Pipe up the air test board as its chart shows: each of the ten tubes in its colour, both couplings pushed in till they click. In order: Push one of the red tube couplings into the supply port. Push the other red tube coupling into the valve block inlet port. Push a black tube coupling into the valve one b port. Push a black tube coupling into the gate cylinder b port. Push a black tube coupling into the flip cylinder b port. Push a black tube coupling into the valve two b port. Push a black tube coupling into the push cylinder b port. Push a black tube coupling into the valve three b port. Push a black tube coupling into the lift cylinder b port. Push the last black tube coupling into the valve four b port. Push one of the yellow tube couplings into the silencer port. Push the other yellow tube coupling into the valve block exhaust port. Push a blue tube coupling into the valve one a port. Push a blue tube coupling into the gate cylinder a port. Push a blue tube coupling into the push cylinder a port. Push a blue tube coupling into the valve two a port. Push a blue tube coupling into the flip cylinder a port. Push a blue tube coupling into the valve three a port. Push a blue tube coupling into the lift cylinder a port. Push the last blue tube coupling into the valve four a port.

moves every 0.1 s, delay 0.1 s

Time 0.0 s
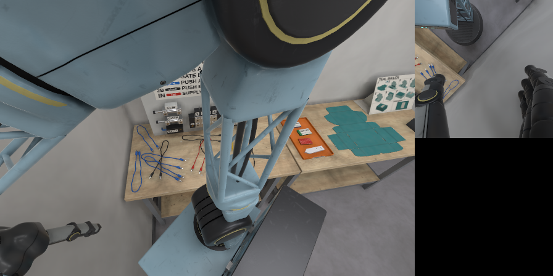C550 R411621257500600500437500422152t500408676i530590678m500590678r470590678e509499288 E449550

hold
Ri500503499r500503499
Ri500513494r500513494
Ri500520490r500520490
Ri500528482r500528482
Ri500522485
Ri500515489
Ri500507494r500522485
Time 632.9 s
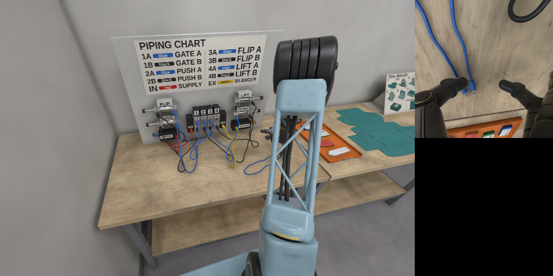C539 R600676439508596525471478593059t500457668i530624657m500540669r470625657e551532348 E484540

R500504499e502502502
Re501500501
R500500500
hold
hold
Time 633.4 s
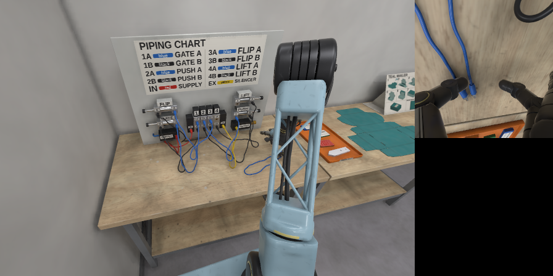C539 R599677439507596525471478593059t500457667i530624657m500540669r470625657e552532348 E484540

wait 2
R500500500500499501500
R503501499
R507501498
R510501495
R514501491
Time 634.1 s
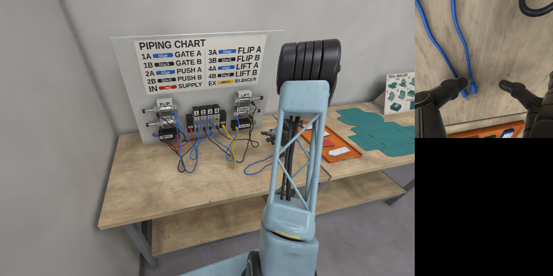C539 R602678438506597525470478593059t500457667i530624657m500540669r470625657e554532348 E484540

R517501488
R517501487
R516501486
R515501485
R516501485
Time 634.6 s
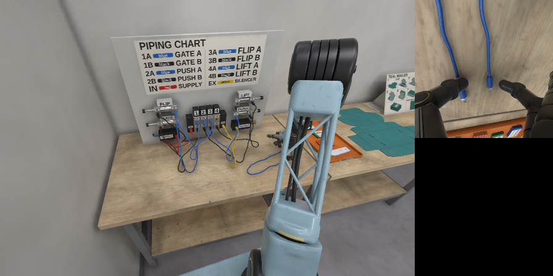C539 R611678431506597525470478593059t500458667i530624657m500540669r470625657e560531345 E484540

R516501486
R514501488
R510500490
R506500494
R503501497t500499500
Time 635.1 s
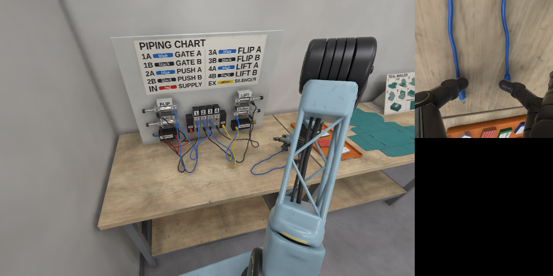C539 R617678425506597525470477593058t500458667i530624657m500540669r470625657e565530342 E484540

hold
hold
Rt500498501
R500498500t500503495m500497495
R500495500t500506491m500493491
